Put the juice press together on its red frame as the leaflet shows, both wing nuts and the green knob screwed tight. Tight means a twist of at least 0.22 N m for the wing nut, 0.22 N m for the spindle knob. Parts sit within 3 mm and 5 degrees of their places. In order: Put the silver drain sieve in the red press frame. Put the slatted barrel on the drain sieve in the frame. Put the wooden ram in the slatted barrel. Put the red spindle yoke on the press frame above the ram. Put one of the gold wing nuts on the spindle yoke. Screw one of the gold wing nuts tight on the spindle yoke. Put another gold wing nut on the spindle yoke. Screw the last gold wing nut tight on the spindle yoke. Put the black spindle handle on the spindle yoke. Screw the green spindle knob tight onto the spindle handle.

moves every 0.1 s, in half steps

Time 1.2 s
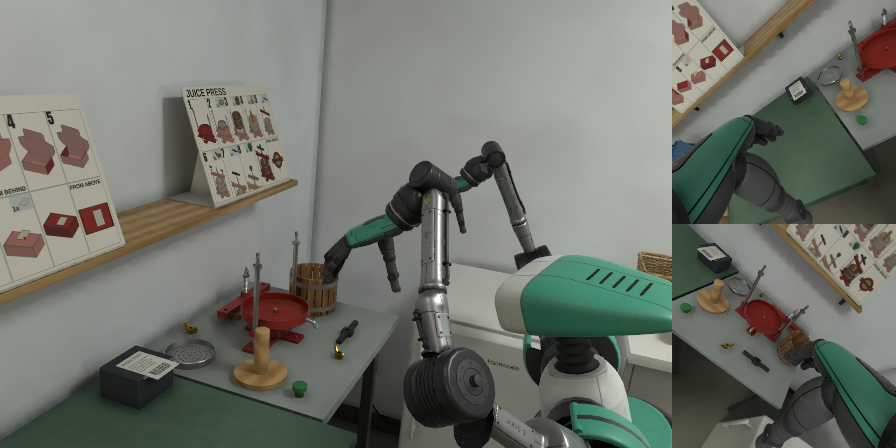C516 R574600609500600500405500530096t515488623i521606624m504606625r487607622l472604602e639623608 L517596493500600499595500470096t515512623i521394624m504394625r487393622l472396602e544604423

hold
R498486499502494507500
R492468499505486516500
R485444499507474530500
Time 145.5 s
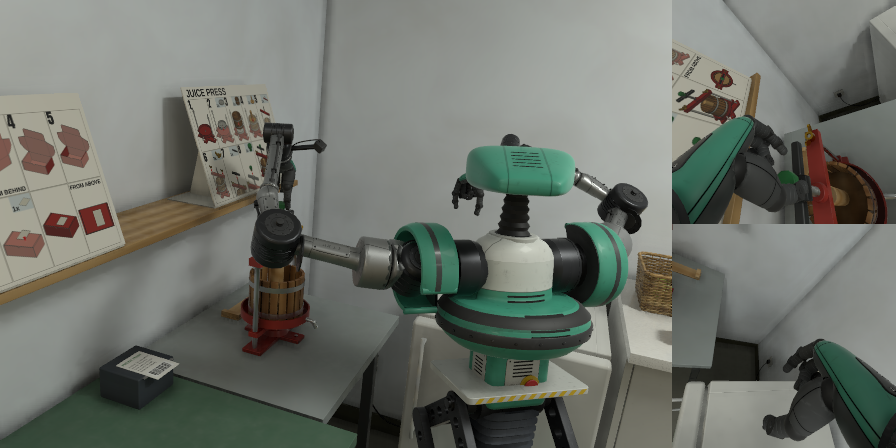C516 R603600662500600500439500580041t515508624i515585625m507544574r490540566l478539560e693581621 L472597628500600500496500400028t524484625i515426625m506456574r490460566l478461559e474592532

L463502517
L469504530t487490498e500492527
L468504502t487483498
L468504458t494479497
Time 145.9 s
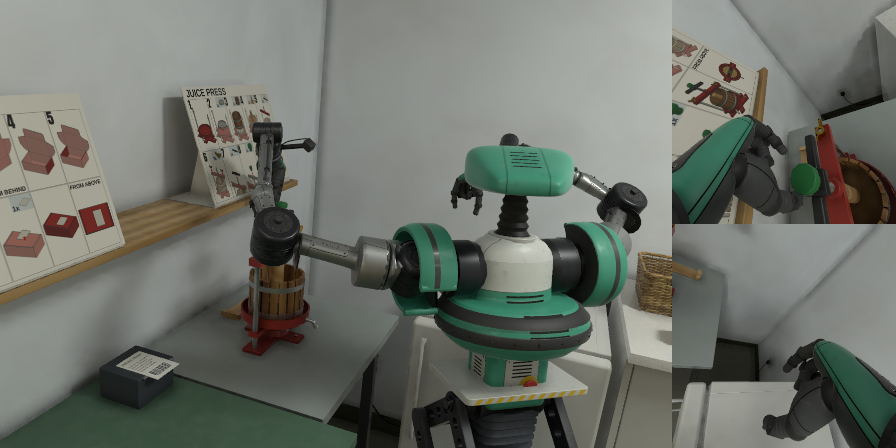C516 R601600662501600500439500580041t515508624i515585625m507544574r490540566l478539560e693581621 L465598629500600500496500400029t511485624i515426625m506456574r490460566l478461559e474591534

L490498427t500489498
L518496426t504501500
L531498462t505506502
L532500500t504506502
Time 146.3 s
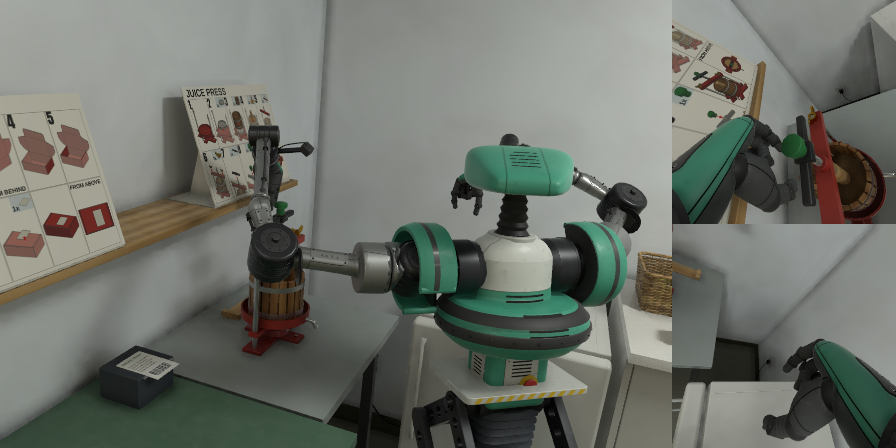C516 R602600662501600500439500580041t515508624i515585625m507544574r490540566l478539560e693581621 L465597618499600501496501400025t512477623i513418625m506456574r490460566l478461559e474597526

L537500514i502508500
L544500502i503511500
L537500478i504513500
L525500468t501500500i504515500
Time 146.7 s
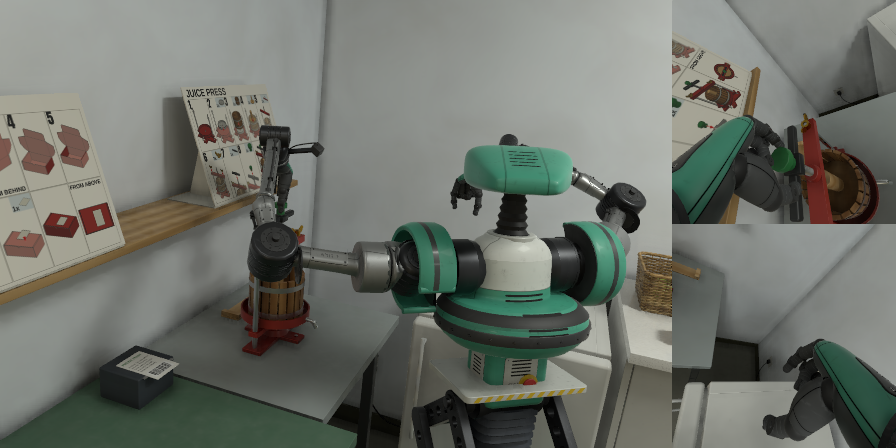C516 R602600663501600500440501580041t515508624i515585625m507544574r490540566l478539560e693581621 L472597619499600501496501400030t514481625i515416626m506456574r490460566l478461559e474597525

L525500500i502518499
L527502545i500517498
L509502575
L485502573i499496500
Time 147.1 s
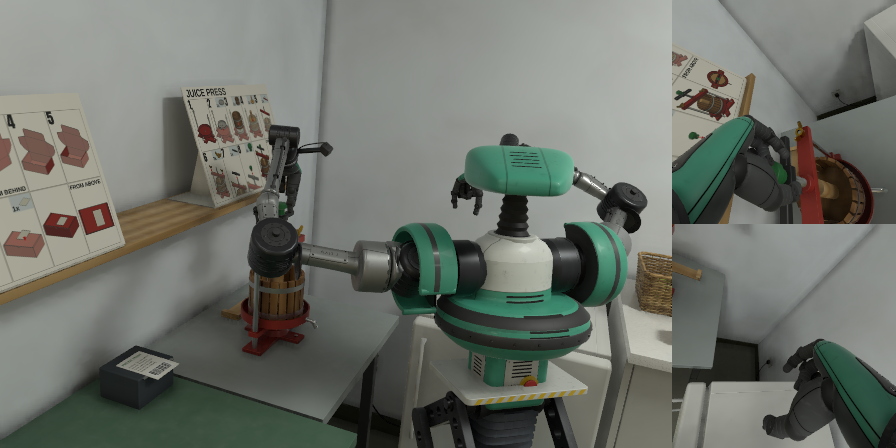C516 R601599662501600500439500580041t515508624i515585625m507544574r490540566l478539560e693581621 L476598624500600500496500400021t515481624i517434624m506456574r490460566l478461559e474594529

L471500537i499492501
L469500498i498492501
L465500486t494495499
L459500495t490497499i499499500
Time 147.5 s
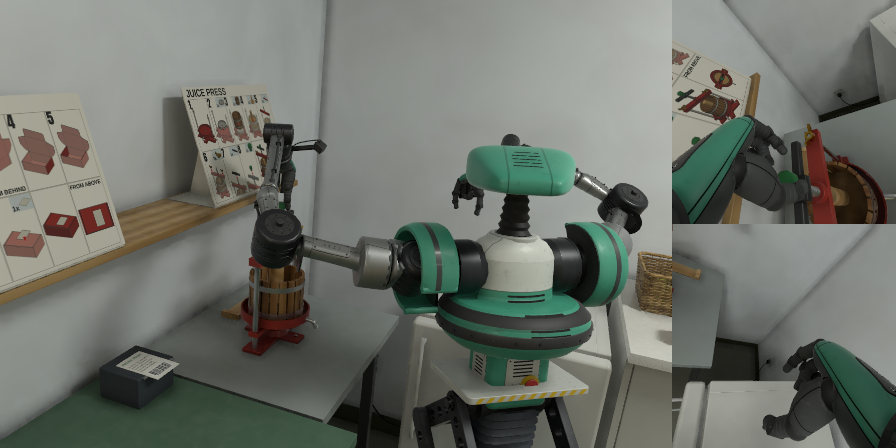C516 R603600662500600500439500580041t515508624i515585625m507544574r490540566l478539560e693581621 L472597628500600500496500400027t525483625i515426625m506456574r490460566l478461559e474592532

L463502517t488496499
L469502530t487490499
L468502500500502500500t489483498
L468502458t495480498
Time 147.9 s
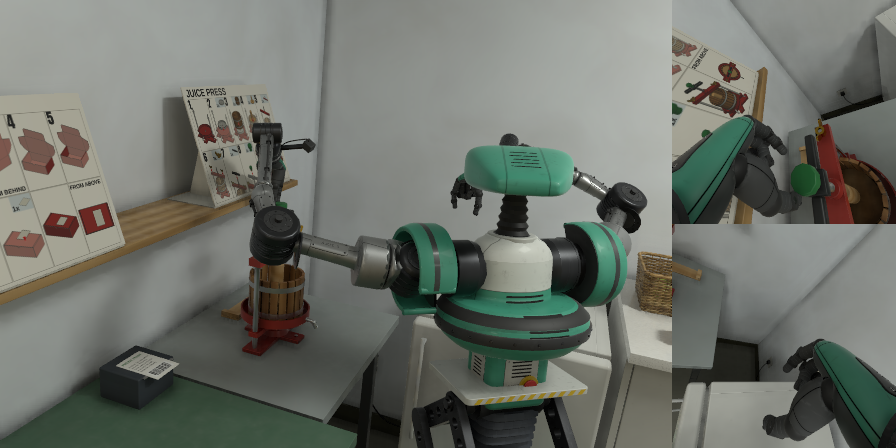C516 R601600662501600500439500580041t515508624i515585625m507544574r490540566l478539560e693581621 L465598629500600500496500400028t510484624i515426625m506456574r490460566l478461559e474591534

L490500427t500490499
L518498426t504501501
L531498462t506505502
L532500500
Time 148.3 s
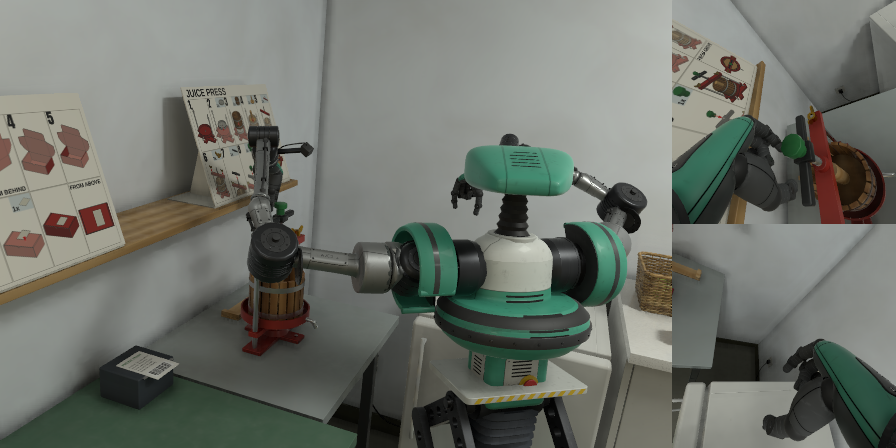C516 R602600662501600500439500580041t515508624i515585625m507544574r490540566l478539560e693581621 L465598618499600501496501400025t513478624i513419626m506456574r490460566l478461559e474597525

L538500512i502508500
L544498502i503511500
L537498478t500501500i503513500
L525500468i504515499
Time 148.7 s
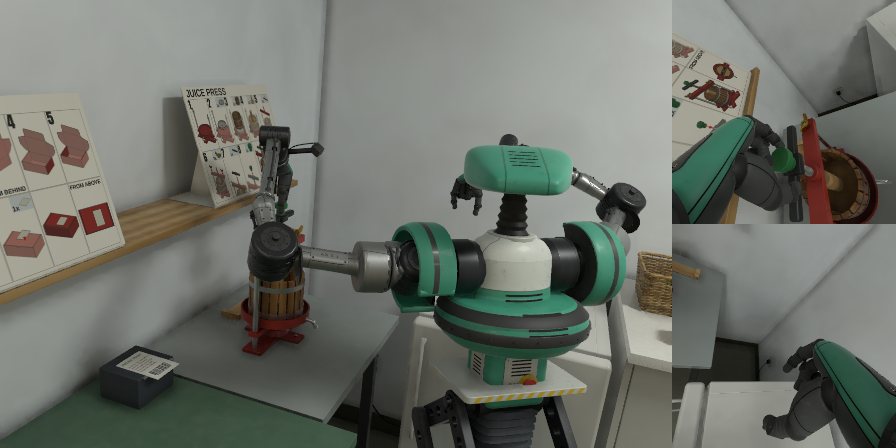C516 R602600663501600500440501580041t515508624i515585625m507544574r490540566l478539560e693581621 L472598619499600500496500400029t515480625i514416626m506456574r490460566l478461559e474597525

L525500500i502518498
L527500545i501518498
L509502575e496468551
L485502573i499496501
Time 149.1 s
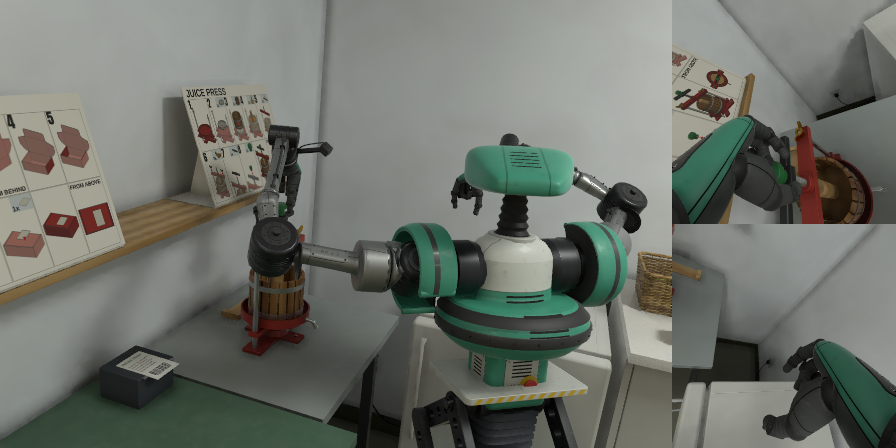C516 R602599662501600500439500580041t515508624i515585625m507544574r490540566l478539560e693581621 L476597624500600500495500400021t515481625i517434624m506456574r490460566l478461559e474594529

L471502537i498492501
L472498497
L478500484t494495499
Lt491496499
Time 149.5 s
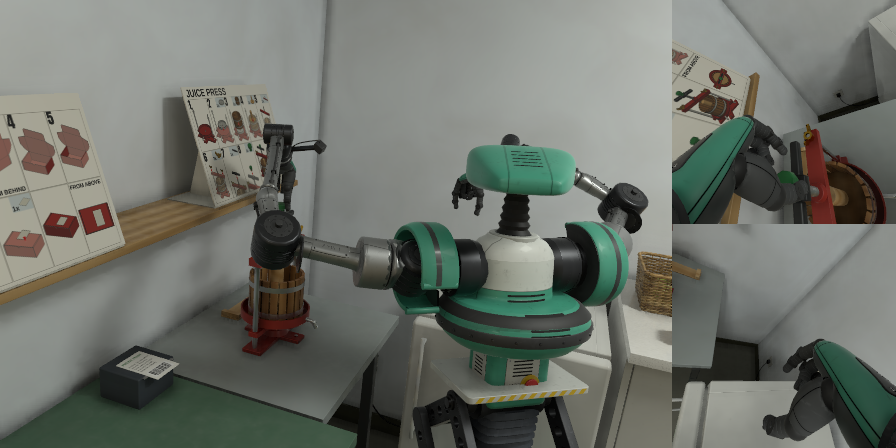C516 R603600662500600500439500580041t515508624i515585625m507544574r490540566l478539560e693581621 L473598628500600500495500400027t522483625i515426625m506456574r490460566l478461559e474593532

Lt489495499
Lt488494499
Lt487493498
Lt487491498
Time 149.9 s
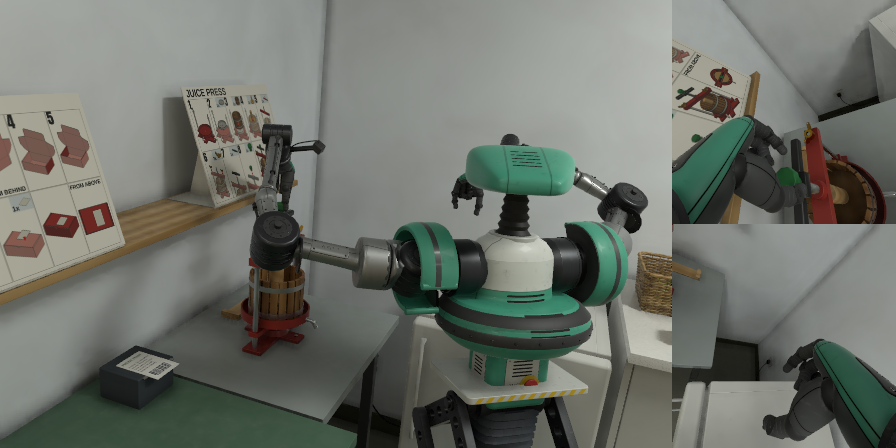C516 R602600662500600500439500580041t515508624i515585625m507544574r490540566l478539560e693581621 L473598628500600500496500400030t520486625i515426625m506456574r490460566l478461559e474593532

Lt487490498
L491500501t488488498
Lt488486497
L488500504t489485497
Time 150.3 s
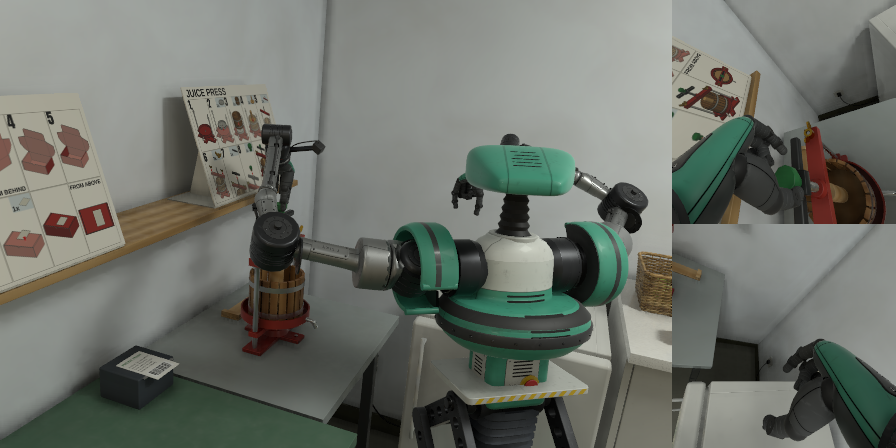C516 R602599662500600500439500580041t515508624i515585625m507544574r490540566l478539560e693581621 L472598627500600500496500400031t515487625i515426625m506456574r490460566l478461559e474593532

L478500510t491484497
L471500518t493482497
L475498532t497481497
L480498523t503482498
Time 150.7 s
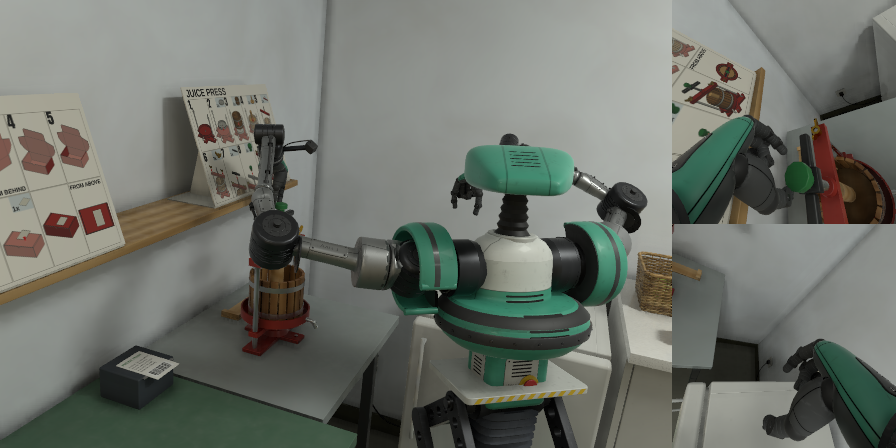C516 R601600662501600500439500580041t515508624i515585625m507544574r490540566l478539560e693581621 L467598629500600500496500400021t503477622i515426625m506456574r490460566l478461559e474592534

L475498481t506490499
L474498437t508504502
L495500418t507511503
L519500435t506512502
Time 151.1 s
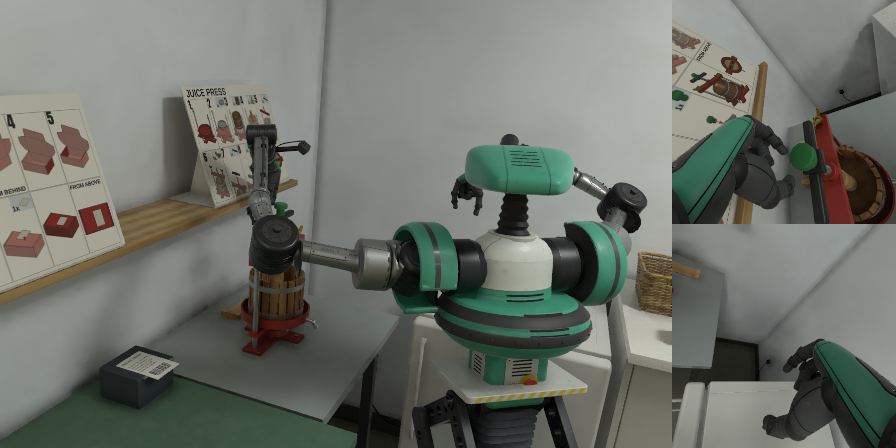C516 R602600663501600500439500580041t515508624i515585625m507544574r490540566l478539560e693581621 L464598621500600500495500400017t512473623i515426625m506456574r490460566l478461559e474595528

L530500478
L535500509
L544500512i502508500
L546498494i503510500
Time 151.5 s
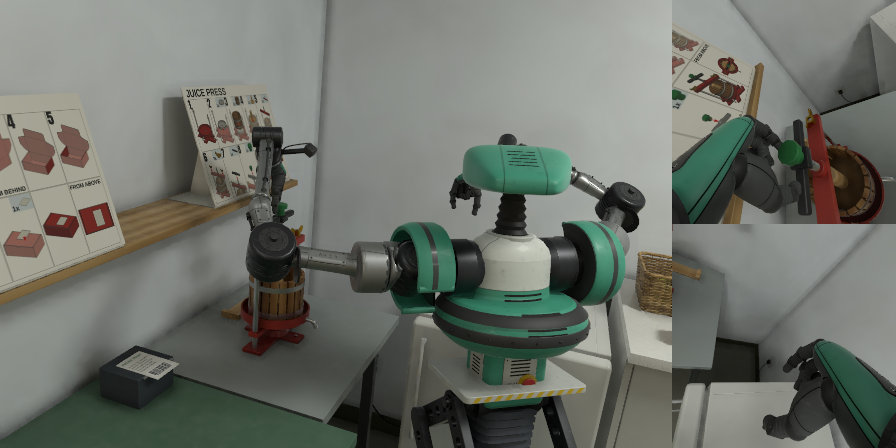C516 R601600663501600500439501580041t515508624i515585625m507544574r490540566l478539560e693581621 L469598620500600501496501400029t515480624i513417625m506456574r490460566l478461559e474596526

L533498471i504513500
L523500476i503516499
L527500515i502518498
L524500556i500516498
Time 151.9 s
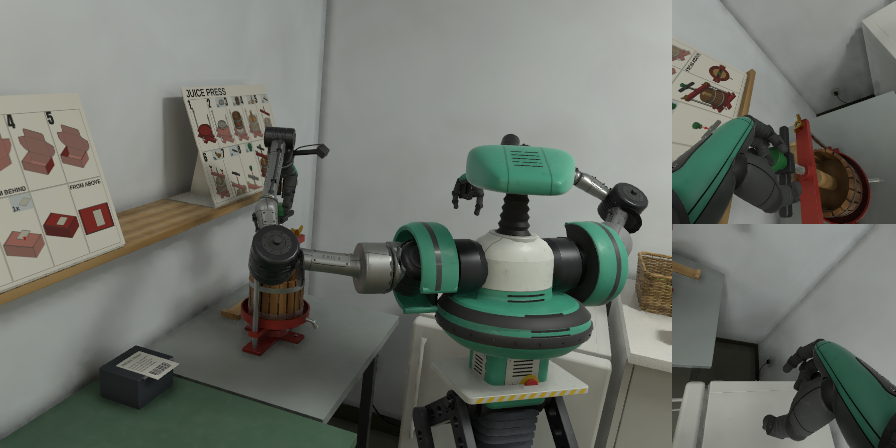C516 R602600662500600500439500580041t515508624i515585625m507544574r490540566l478539560e694581621 L476598618500600501495501400023t515481624i517429625m506456574r490460566l478461559e474597525

L502502577i500504499
L479502565i499495501
L471500524i498492501
L469498492t498498500
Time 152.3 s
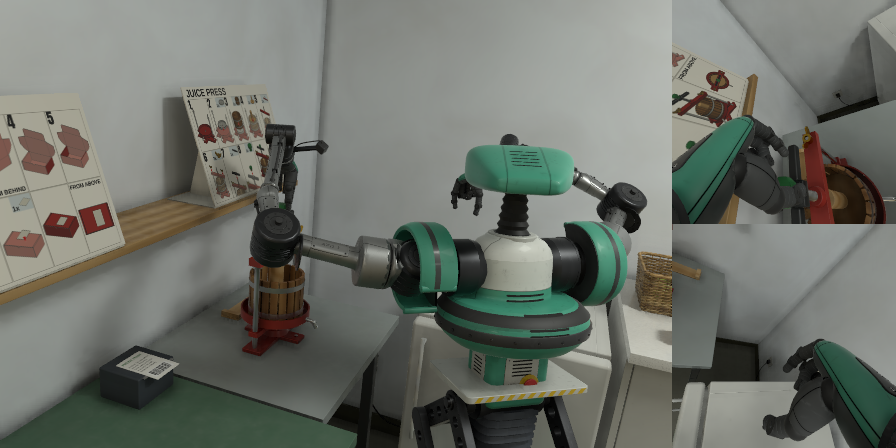C516 R602600663501600500439500580041t515508624i515585625m507544574r490540566l478539560e693581621 L474598629500600499495499400028t521485624i516429625m506456574r490460566l478461559e474591533

L462500488t493495500
L460500501t490496500
L467502525t488493500
L471502524t487487499
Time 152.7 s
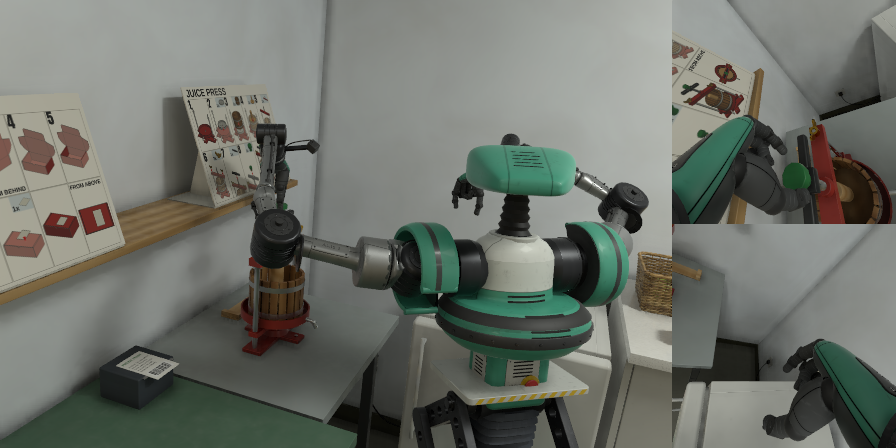C516 R602599662500600500439500580041t515508624i515585625m507544574r490540566l478539560e693581621 L468598628500600500496500400037t518494625i515426625m506456574r490460566l478461559e474591533

L466502487t491481498
L471502446t498481498
L498500423t502495499
L523498436t505503501
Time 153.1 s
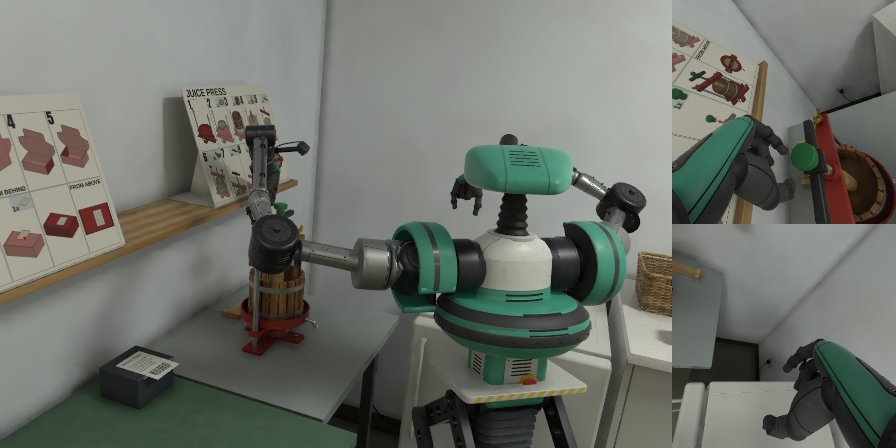C516 R602600663501600500440501580041t515508624i515585625m507544574r490540566l478539560e693581621 L464598622500600500495500400018t510474623i515426625m506456574r490460566l478461559e474595528

L531498475t505506501
L534498507t503505501
L542498512i502509500
L546498496i503511500
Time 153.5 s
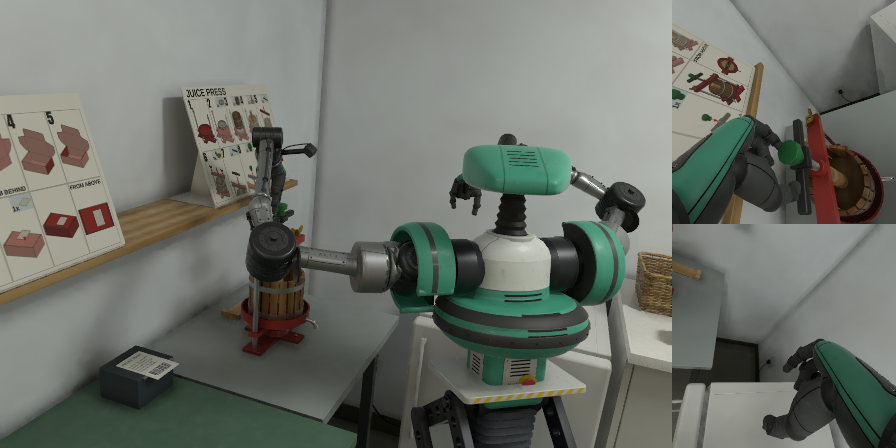C516 R601600663501600500439501580041t515508624i515585625m507544574r490540566l478539560e693581621 L468598620500600501496501400029t514480624i513417625m506456574r490460566l478461559e474596526

L535498471i504513499
L525498475i503516499
L527500513i502518498
L522500556i500515498
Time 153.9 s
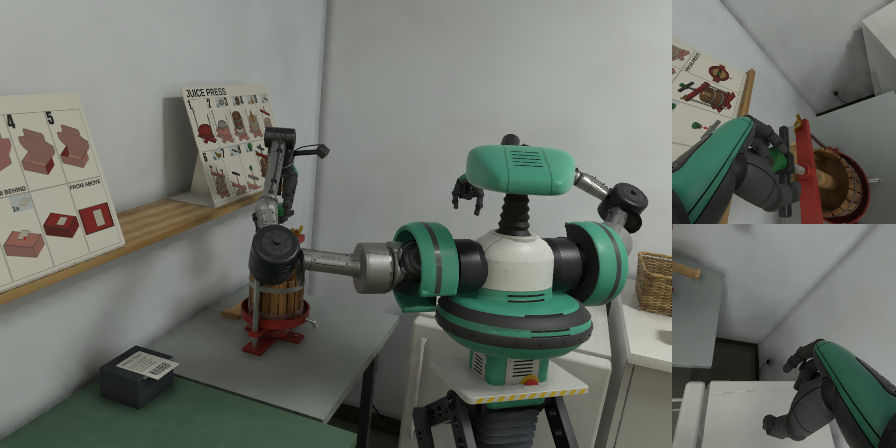C516 R602600662500600500439500580041t515508624i515585625m507544574r490540566l478539560e694581621 L476598618499600501495501400023t515481624i516429625m506456574r490460566l478461559e474597525

L500500578i499503500e497468554
L479500565i498495501
L473502525i499492501
L469498492
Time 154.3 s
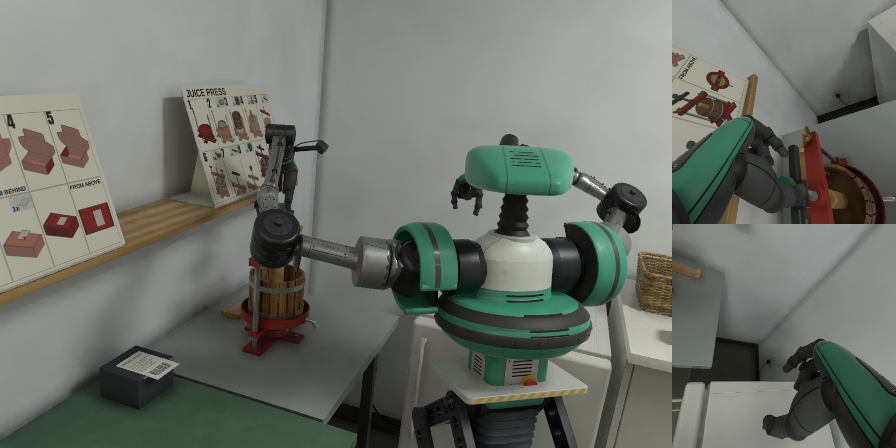C516 R602600663501600500439500580041t515508624i515585625m507544574r490540566l478539560e693581621 L474598629500600499495499400028t520486625i515429625m506456574r490460566l478461559e474592533

L462500488t494494499
L460502501t490496499
L465502524t488495499
L465502522t484490499
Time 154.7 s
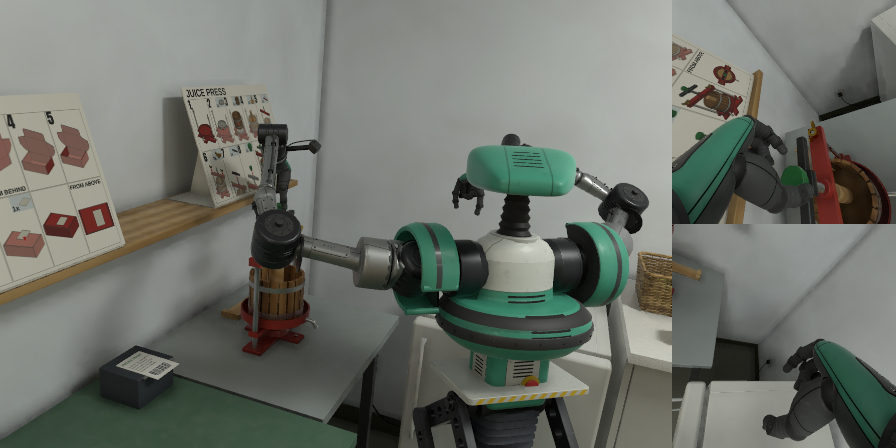C516 R603599662500600500439500580041t515508624i515585625m507544574r490540566l478539560e693581621 L469598629500600500496500400036t529492624i516426625m506456574r490460566l478461559e474592534

L456504486t481484499
L454504447t479478498
L483504429t483477497
L518500439t499497500
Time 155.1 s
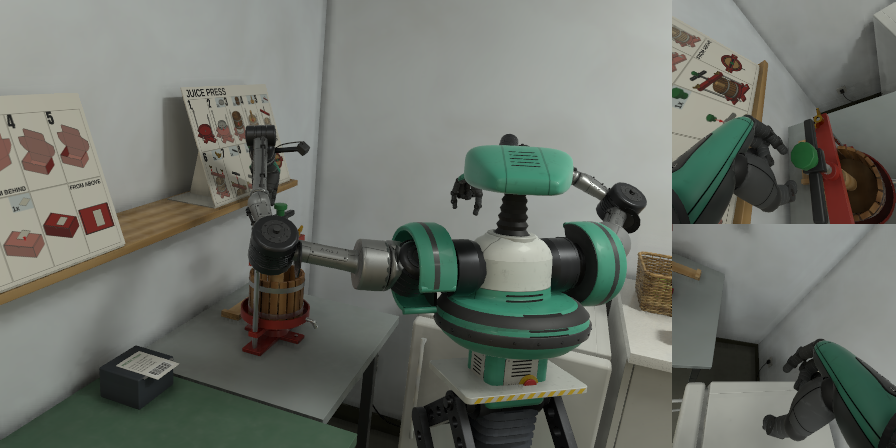C516 R601600663501600500439501580041t515508624i515585625m507544574r490540566l478539560e693581621 L463599622500600500496500400019t509475623i516426625m506456574r490460566l478461559e474595528

L536496474t505505501
L537496504t507507502i500501500
L542498512i502505500
L549498499i503506500
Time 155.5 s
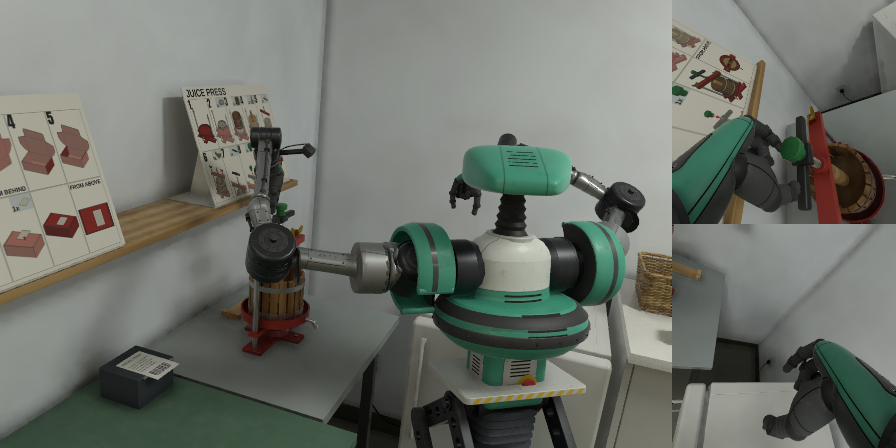C516 R600600662501600500439501580041t515508624i515585625m507544574r490540566l478539560e693581621 L466599619500600501498501400027t514480624i513419625m506456574r490460566l478461559e474597526

L549496478t501501500i503509500
L541494478i504515500
L538496512i503520499
L520500542501490498500i502518498
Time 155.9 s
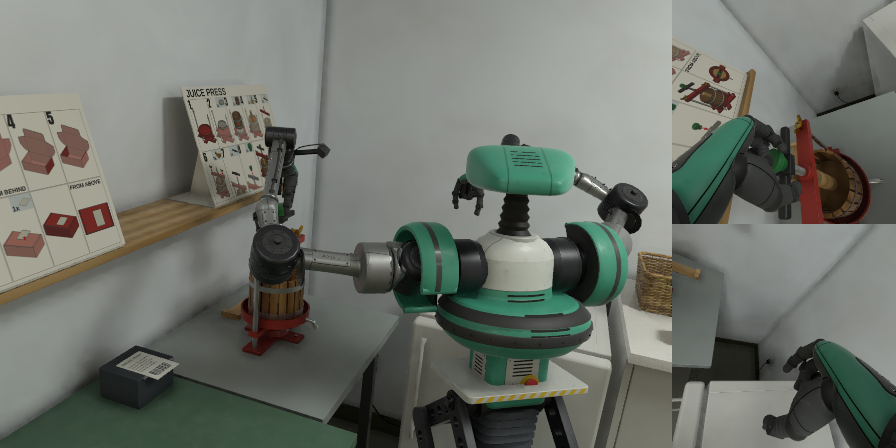C516 R603600663500600500440500580041t515508624i515585625m507544574r490540566l478539560e694581621 L476598619499600500496500400024t515481624i516427626m506456574r490460566l478461559e474597525

L477504539499460497500i500503499
L451502520498428499500i499496501
L465500505500402500500i498493501
L490496499502406501500
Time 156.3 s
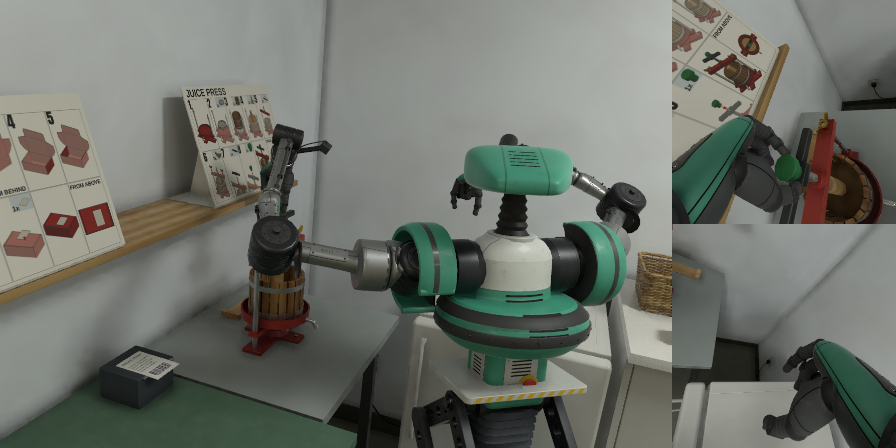C516 R602600663501600500439500580041t515508624i515585625m507544574r490540566l478539560e693581621 L470599624500600499539499408024t515481624i516428625m506456574r490460566l478461559e474594529

L501496496502442501500e498494518
hold
hold
hold
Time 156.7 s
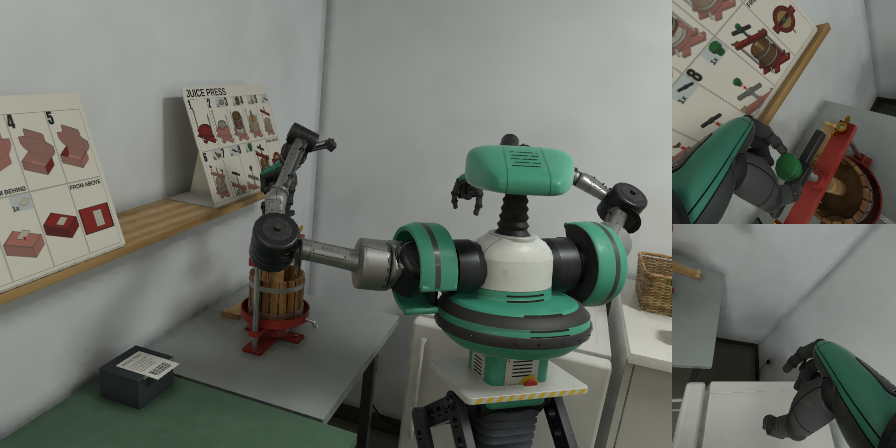C516 R602600662501600500439500580041t515508624i515585625m507544574r490540566l478539560e693581621 L470598624500600500561500421025t515481624i515426625m506456574r490460566l478461559e474593531

hold
hold
L503498499
hold
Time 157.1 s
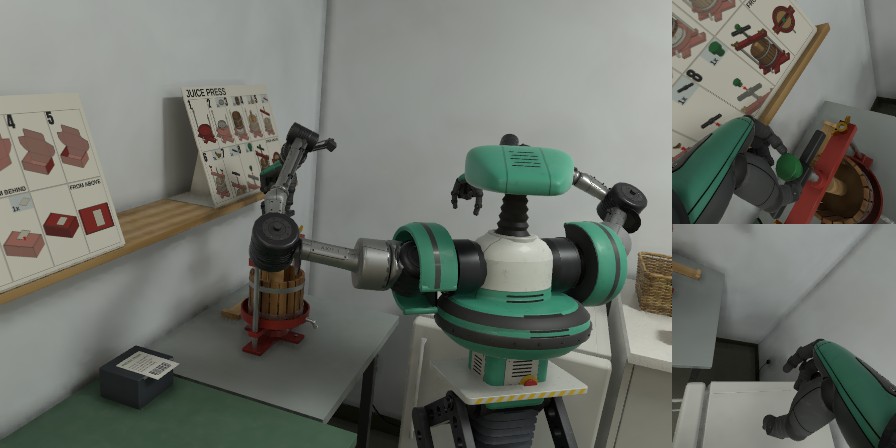C516 R602600662501600500439500580041t515508624i515585625m507544574r490540566l478539560e693581621 L470598624500600500561500420025t515481624i515426625m506456574r490460566l478461559e474593531

hold
Lt500498500i500502500
Lt500495500i500505500
Lt500495500
Lt500495500i500505500
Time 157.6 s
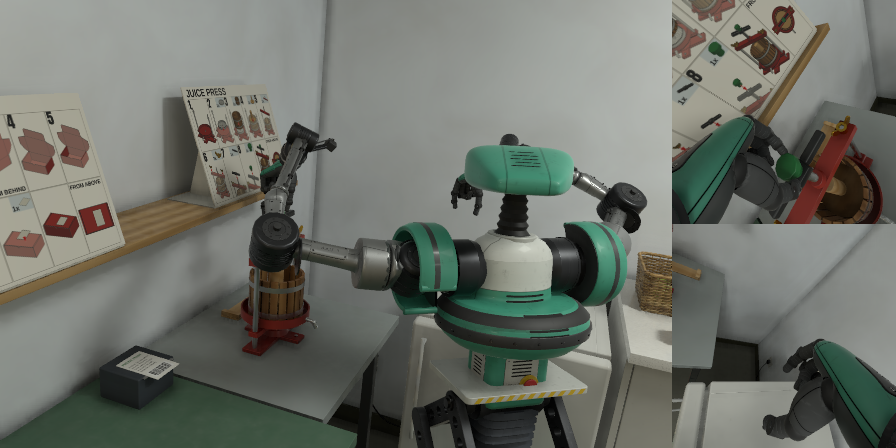C516 R602600662501600500439500580041t515508624i515585625m507544574r490540566l478539560e693581621 L470598624500600500560500420020t515477624i515428626m506456574r490460566l478461559e474593531

Lt500496500i500501500
Lt500496499i501506499
Lt501479494i503523493m500500498r500500498l501499499
Lt504464485i506538484m500500497r500500497l501500497
Lt505458480i507543478
L501498498500514500500i507541479m500500497r500500497l501500497
L501498498500530500500t505458480i508542479m500500497r500500497
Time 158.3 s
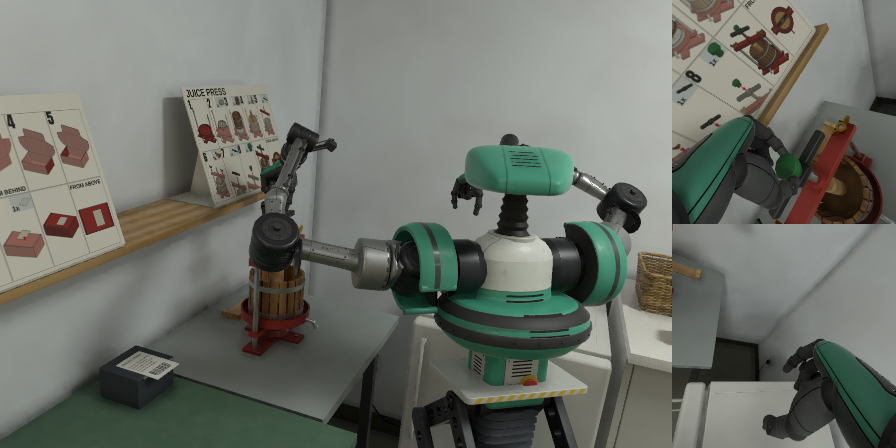C516 R602600663501600500439500580041t515508624i515585625m507544574r490540566l478539560e693581621 L470598624500600500558500419015t516473624i515431625m506456571r490460563l479461556e474593531

L500498500500540500500i508543478m500500497l500500498
L502498501500544500500t502459480m500500497r500500497l500500498
L504498501502546501500
L506498502502544501500m500500497r500499497l500499498
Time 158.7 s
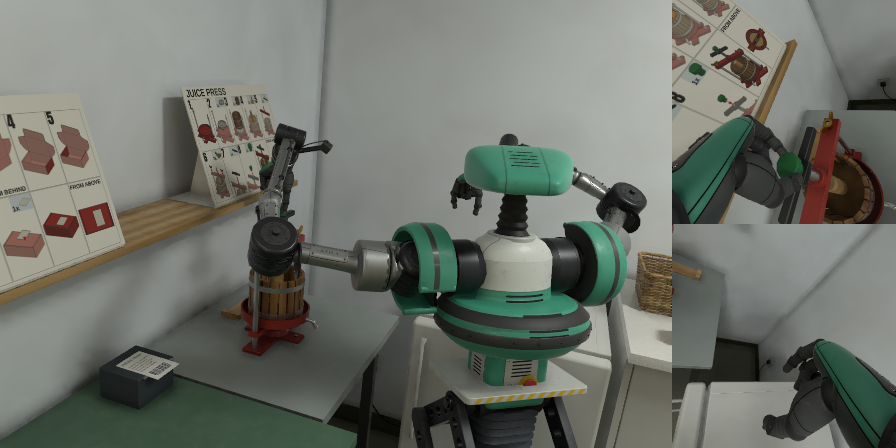C516 R601600662501600500439500580041t515508624i515585625m507544574r490540566l478539560e693581621 L470598623500600500532500405014t521473624i514431625m506456567r490460559l479461554e474595528

L506498502500536500500
L508498502500526500500t496460481m500500497l500499498
L508498502500520500500
L504498501500496500500t494460481m500499498r500499499l500499499
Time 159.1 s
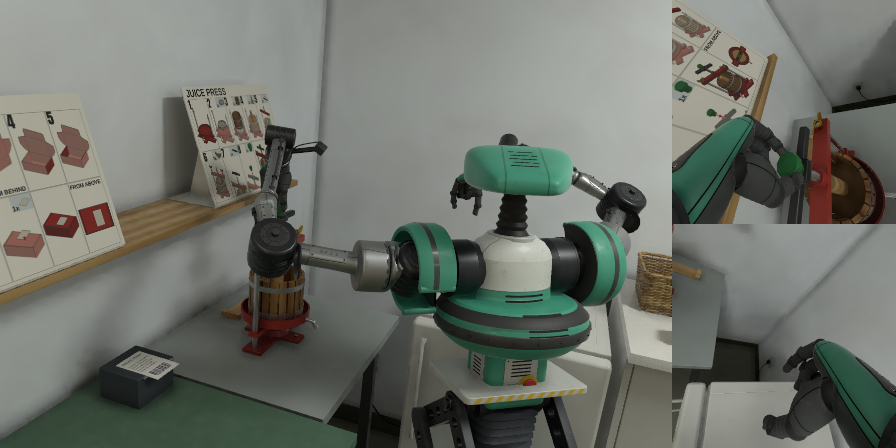C516 R601600662501600500439500580041t515508624i515585625m507544574r490540566l478539560e693581621 L469598623500600500514500401014t523472624i514431625m506456564r490459557l479459552e474595528

hold
L504498501
Lt495460480i509544477r499499499
hold
Lt497473490i506531488
Lt498493499i501508499r501500500
Lt500501500i500499500
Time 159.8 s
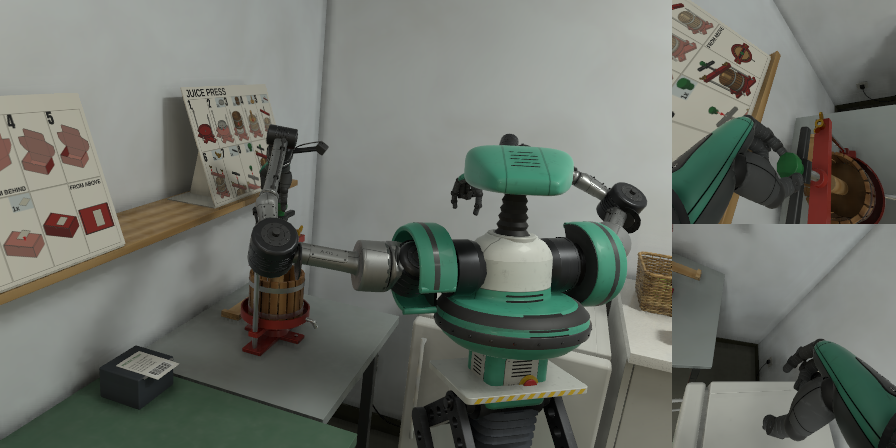C516 R602600662501600500439500580041t515508624i515585625m507544574r490540566l478539560e693581621 L470598623500600500518500402016t522473624i514431625m506455563r490458556l478459551e474595528

Li500498500
Lt499501500i500498500
Lt500501500i500498500
Lt498508500i500493500m500501503r499501502l500501501
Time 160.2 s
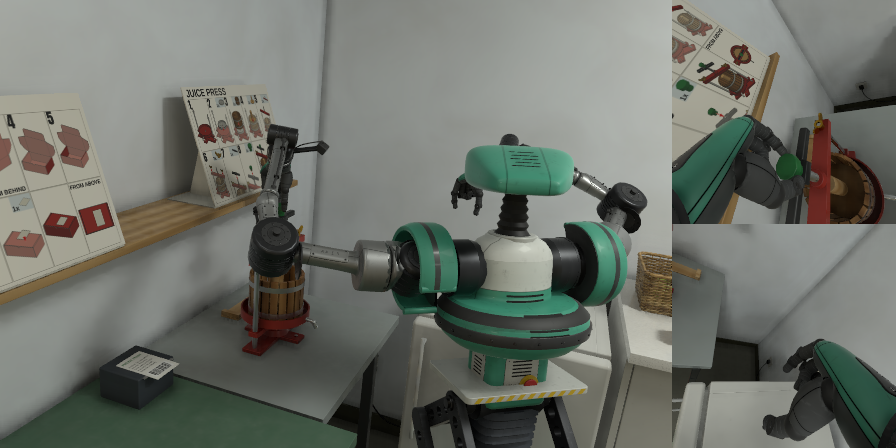C516 R602600662501600500439500580041t515508624i515585625m507544574r490540566l478539560e693581621 L470598624500600500518500402020t521476624i514427625m506455563r491458556l478459551e474595528

Lt496514500i501489500m500501507r500503503l500501504
Lt495511500i501492500m500501509r499501506l500501503
Lt496505500i501498500l501501506
Li500501500m500500505r500500503
